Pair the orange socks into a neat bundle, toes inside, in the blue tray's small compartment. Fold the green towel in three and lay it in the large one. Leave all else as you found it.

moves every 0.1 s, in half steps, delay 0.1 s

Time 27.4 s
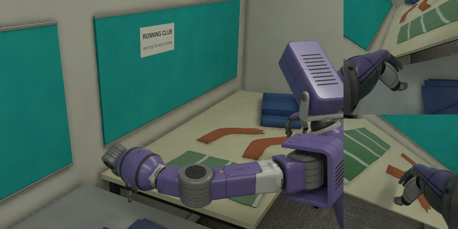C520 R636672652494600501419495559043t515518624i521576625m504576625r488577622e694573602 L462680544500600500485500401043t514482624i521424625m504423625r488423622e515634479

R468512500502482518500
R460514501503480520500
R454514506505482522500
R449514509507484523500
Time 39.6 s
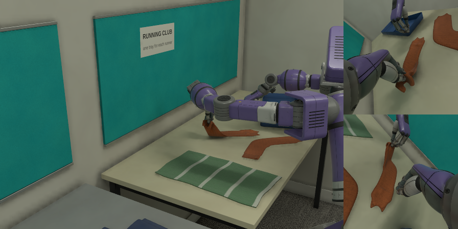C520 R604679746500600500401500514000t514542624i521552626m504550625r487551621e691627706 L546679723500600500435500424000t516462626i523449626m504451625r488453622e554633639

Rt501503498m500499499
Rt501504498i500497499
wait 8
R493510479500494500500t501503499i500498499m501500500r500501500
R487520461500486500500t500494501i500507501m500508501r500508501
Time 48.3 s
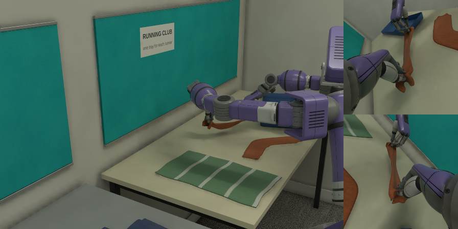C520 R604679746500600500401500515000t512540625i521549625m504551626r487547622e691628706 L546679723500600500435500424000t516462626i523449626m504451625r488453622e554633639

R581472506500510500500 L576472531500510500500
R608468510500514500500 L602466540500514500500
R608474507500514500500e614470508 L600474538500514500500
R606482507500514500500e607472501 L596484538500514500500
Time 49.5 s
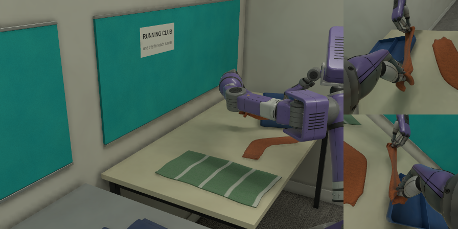C520 R662671750499600501409499541000t512539625i521549625m504551626r487547622e748620703 L600672745500600500417500444000t516462626i523449626m504451625r488453622e571630662

R522500501
hold
hold
hold
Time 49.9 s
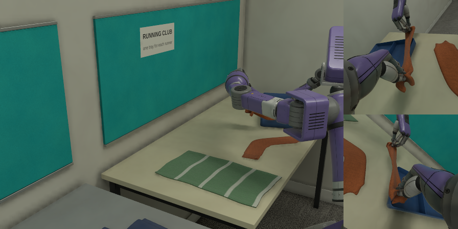C520 R670671751500600500410500544000t512539625i521549625m504551626r487547622e753621700 L607671748500600500415500447000t516461626i523449626m504451625r488453622e576630666

hold
hold
hold
B500500501
B499497506
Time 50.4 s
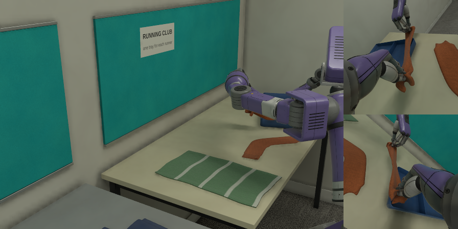C520 R670671751500600500410500544000t512539625i521549625m504551626r487547622e753621700 L608671748500600500415500447000t516461626i523449626m504451625r488453622e576630666

B498492516
R502500500 B496485528
B495479539
B494474548
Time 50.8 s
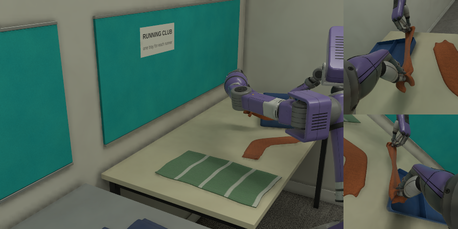C520 R666671751500600500408500540000t512539625i521549625m504551626r487547622e752621704 L604671745500600500418500443000t516461626i523449626m504451625r488453622e577630662

B493470557
B493466563
B492464567
B492462570
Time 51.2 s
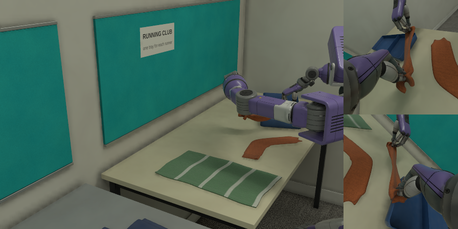C520 R655671749500600500403500525000t512540625i521549625m504551626r487547622e747621716 L594671734500600500428500431000t516461626i523449626m504451625r488453622e580630647

B492463570
B493463569
B493466564
B493469559
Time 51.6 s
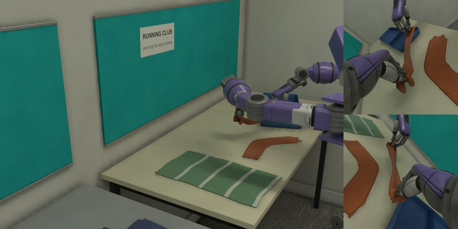C520 R640671743500600500400500503000t512540625i521549625m504551626r487547622e735621732 L584671714500600500445500417000t516461626i523449626m504451625r488453622e591630625

B494473551
B495477543
B496483532
B497489520
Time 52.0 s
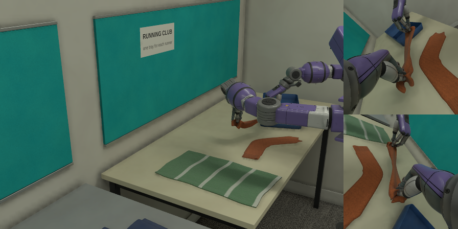C520 R631671738500600500400500490000t512540625i521549625m504551626r487547622e729621739 L580671703500600500456500410000t516461626i523449626m504451625r488453622e597630616

B499496509
hold
hold
hold
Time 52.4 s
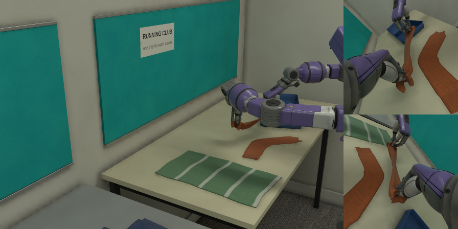C520 R629671736500600500401500486000t512540625i521549625m504551626r487547622e726621741 L579671699500600500460500409000t516461626i523449626m504451625r488453622e599630613

hold
hold
hold
hold
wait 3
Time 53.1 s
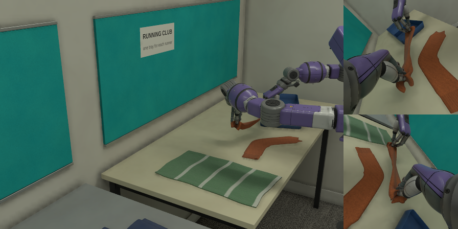C520 R629671736500600500401500487000t512540625i521549625m504551626r487547622e726621741 L579671699500600500459500409000t516461626i523449626m504451625r488453622e599630613

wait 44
R512536498 L502536488
R524572495500502500500 L509572473
R534582480 L519582457
R539570461 L530570448
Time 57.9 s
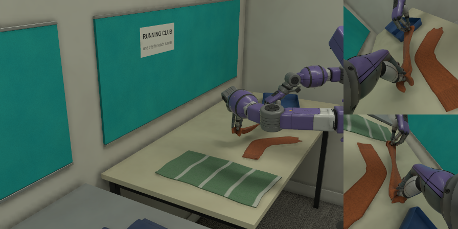C520 R633683734500600500401500487000t512540625i521549625m504551626r487547622e730625741 L581683694500600500460500409000t516461626i523449626m504451625r488453622e597637606

R546558446e536512501 L539556443e490524421
R547550440 L545552438e492516420
R545542440 L545544440
R543540442500500500500 L541540442
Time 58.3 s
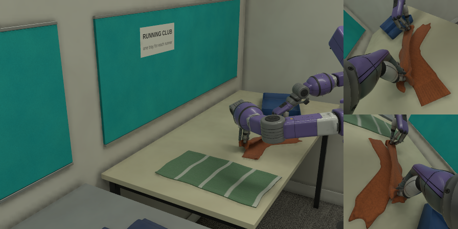C520 R643694723500600500401500487000t512540625i521549625m504551626r487547622e737628741 L590694682500600500460500409000t516461626i523449626m504451625r488453622e596641590

R530536452 L539534457
R517534462 L533532472
R507520477 L521522487
hold
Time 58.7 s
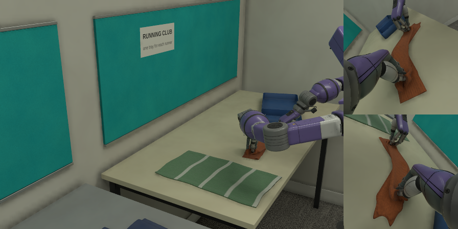C520 R647700715500600500401500488000t512540625i521549625m504551626r487547622e739631741 L596700676500600500460500409000t516461626i523449626m504451625r488453622e596644583

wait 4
L498500500
R500502500
hold
hold
hold
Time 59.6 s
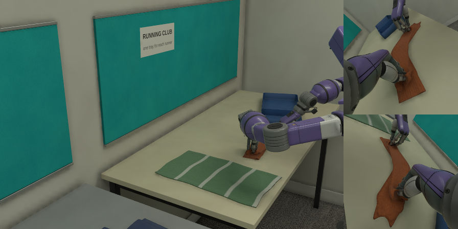C520 R647700714500600500401500487000t512540625i521549625m504551626r487547622e739631741 L596700676500600500460500409000t515462626i523449626m504451625r488453622e596644583

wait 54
R502500502t506525490i499487494r500501500 L498502498t502472489i496515494m500506497r500499500
R506502501t505513495i500498499m500500498r499509501 L497502494t501485494i497505498m500497499r499491501
R506502501t504492499i502515502m500516500r499521502 L497500492t500507498i499488500m500487500r499479501
R506502501t505479500i502524501m500521500r500527501 L497500494t500521499i500476500m501476501r499475501
R506500501t503475500i501523499m500517499r501516499 L497500494t501524499i499476498m501480500r501485499
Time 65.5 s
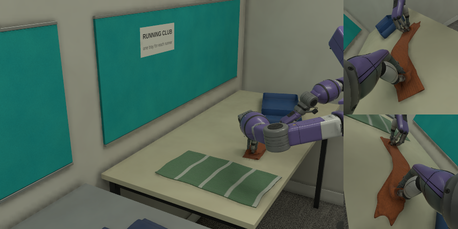C520 R648700715500600500401500488016t515532624i521562627m504565626r486567623e741632741 L596700674500600500459500409015t515468624i522438626m504437625r486434623e596644582

R508500499t500484500i501515498m500512499r501509498 L497500494t500516500m500486500r501491498
R508500499t500495500i501506499m500506500r501504499 L497500494t500505500i499495500r501494499
R506500501 L497500494
R506500501 L497500494r500498500
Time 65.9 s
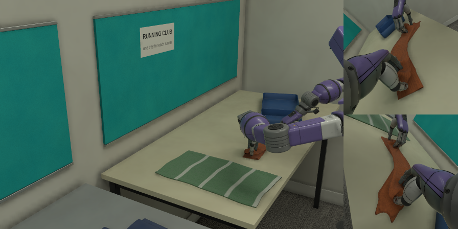C520 R650700715500600500401500487044t515517624i521576625m504576625r488576622e742632741 L595700673500600500460500409045t515483624i521423625m504424625r488424622e597644581

R506500501 L497500494i500501500
R506500501 L497500492
R506494501 L497494492
R502468502500496500500 L497462492
